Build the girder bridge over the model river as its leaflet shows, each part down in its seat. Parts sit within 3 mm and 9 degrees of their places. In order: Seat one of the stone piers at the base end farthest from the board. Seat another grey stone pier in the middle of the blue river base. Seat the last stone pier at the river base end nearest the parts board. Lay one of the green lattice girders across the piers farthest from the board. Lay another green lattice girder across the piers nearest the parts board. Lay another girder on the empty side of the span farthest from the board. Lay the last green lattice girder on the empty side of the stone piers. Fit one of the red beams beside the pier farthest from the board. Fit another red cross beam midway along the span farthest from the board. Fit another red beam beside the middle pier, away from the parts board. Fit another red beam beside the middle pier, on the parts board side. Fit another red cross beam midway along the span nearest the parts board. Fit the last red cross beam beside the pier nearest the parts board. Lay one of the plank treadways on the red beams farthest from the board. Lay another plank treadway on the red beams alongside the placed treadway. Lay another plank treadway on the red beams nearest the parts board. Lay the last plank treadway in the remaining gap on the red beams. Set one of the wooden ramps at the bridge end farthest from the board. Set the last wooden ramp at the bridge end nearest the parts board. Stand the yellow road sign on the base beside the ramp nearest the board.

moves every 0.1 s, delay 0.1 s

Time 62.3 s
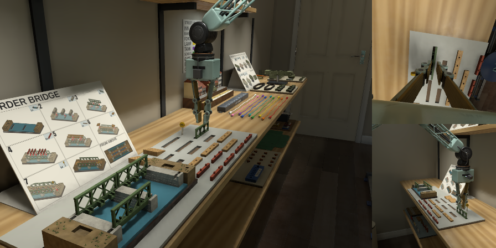C517 R518586556500600500590500456019e600435503

R500511500
R501512500
R501513500
R500512500
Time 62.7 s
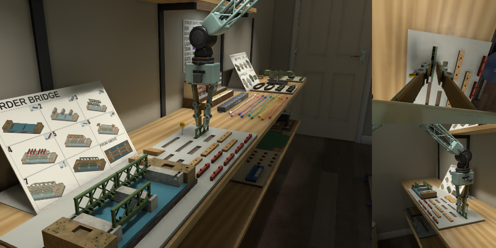C517 R518591556500600500590500456019e599438504

R500508500
R500505500500501500481
hold
hold
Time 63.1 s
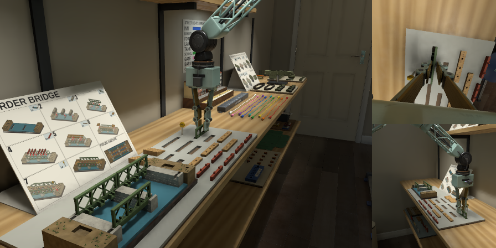C517 R518593556500600500589500455017e598439505

hold
hold
hold
R500499500
R500494500
